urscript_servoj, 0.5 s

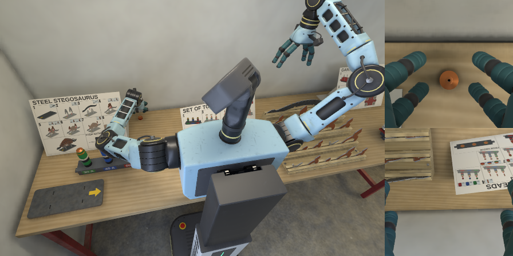R joints 8 140 24 86 144 -116 -73, 328 -342 532, 0 0 -100, 0 100 0, 112, tips 19 -66 131, 19 66 131, -19 66 131, -19 -66 131. L joints 49 44 -48 78 -133 65 -64, 650 317 75, 52 0 -85, 1 -100 0, 44, tips 19 30 131, 19 -30 131, -19 -30 131, -19 30 131. Torso joints 776. Base. Camera -313 217 922, 66 -17 -74, -20 -98 5
servoj([0.1316, 2.4377, 0.4204, 1.5042, 2.5117, -2.0161, -1.2703]) # right
rq_move(0) # right
set_thumb([0.019, -0.066, 0.131]) # right
set_index([0.019, 0.066, 0.131]) # right
set_middle([-0.019, 0.066, 0.131]) # right
set_ring([-0.019, -0.066, 0.131]) # right
servoj([0.8484, 0.7649, -0.8311, 1.3675, -2.3231, 1.1330, -1.1244]) # left
rq_move(155) # left
set_thumb([0.019, 0.030, 0.131]) # left
set_index([0.019, -0.030, 0.131]) # left
set_middle([-0.019, -0.030, 0.131]) # left
set_ring([-0.019, 0.030, 0.131]) # left
set_torso([0.776])
set_base([0.000, 0.000, 0.0000])

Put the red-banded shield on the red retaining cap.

servoj([0.1307, 2.4379, 0.4205, 1.5036, 2.5117, -2.0157, -1.2706]) # right
servoj([0.8199, 0.7174, -0.8569, 1.2719, -2.3498, 1.0420, -1.1414]) # left
rq_move(153) # left
set_index([0.019, -0.031, 0.131]) # left
set_base([0.000, 0.000, -0.0002])
